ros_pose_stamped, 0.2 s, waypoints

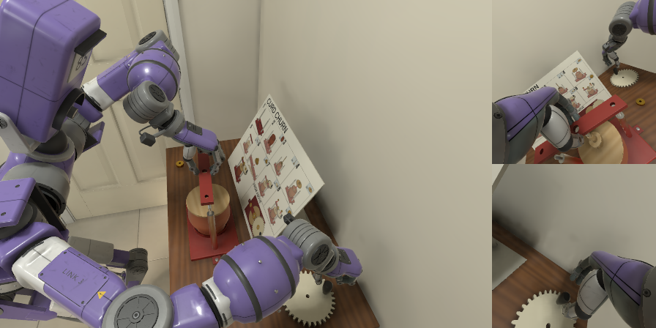R 693 -303 84, -3 -1 -100, 100 1 -3, 45, tips 15 16 124, 23 77 125, 6 77 125, -10 40 66. L 440 -33 230, 0 0 -100, -100 5 0, 24, tips 15 -25 124, 24 -65 125, 7 -65 125, -10 -43 56. Base. Camera 431 -579 740, 15 72 -68, 98 -21 0
right_pose: {position: {x: 0.6935, y: -0.3033, z: 0.0841}, orientation: {x: -0.703, y: -0.711, z: 0.013, w: 0.010}}
right_gripper: {position: 0.0453}
right_thumb: {thumb_x: 0.0146, thumb_y: 0.0165, thumb_z: 0.1241}
right_index: {index_x: 0.0233, index_y: 0.0767, index_z: 0.1253}
right_middle: {middle_x: 0.0064, middle_y: 0.0769, middle_z: 0.1253}
right_ring: {ring_x: -0.0099, ring_y: 0.0402, ring_z: 0.0660}
left_pose: {position: {x: 0.4399, y: -0.0330, z: 0.2297}, orientation: {x: 0.690, y: -0.724, z: 0.001, w: 0.002}}
left_gripper: {position: 0.0243}
left_thumb: {thumb_x: 0.0151, thumb_y: -0.0254, thumb_z: 0.1243}
left_index: {index_x: 0.0239, index_y: -0.0647, index_z: 0.1255}
left_middle: {middle_x: 0.0067, middle_y: -0.0648, middle_z: 0.1250}
left_ring: {ring_x: -0.0101, ring_y: -0.0427, ring_z: 0.0561}
base: {forward: 0.0000, left: 0.0000, turn_left: 0.000}

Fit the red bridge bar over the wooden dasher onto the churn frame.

right_pose: {position: {x: 0.6932, y: -0.3034, z: 0.0838}, orientation: {x: -0.703, y: -0.711, z: 0.013, w: 0.010}}
right_gripper: {position: 0.0458}
right_thumb: {thumb_x: 0.0146, thumb_y: 0.0166, thumb_z: 0.1242}
right_index: {index_x: 0.0231, index_y: 0.0766, index_z: 0.1253}
right_middle: {middle_x: 0.0065, middle_y: 0.0770, middle_z: 0.1254}
right_ring: {ring_x: -0.0099, ring_y: 0.0402, ring_z: 0.0661}
left_pose: {position: {x: 0.4370, y: -0.0379, z: 0.2277}, orientation: {x: 0.708, y: -0.706, z: 0.000, w: 0.002}}
left_gripper: {position: 0.0097}
left_thumb: {thumb_x: 0.0175, thumb_y: -0.0506, thumb_z: 0.1160}
left_index: {index_x: 0.0220, index_y: -0.0519, index_z: 0.1215}
left_middle: {middle_x: 0.0062, middle_y: -0.0534, middle_z: 0.1207}
left_ring: {ring_x: -0.0101, ring_y: -0.0428, ring_z: 0.0560}
base: {forward: -0.0002, left: 0.0001, turn_left: 0.000}
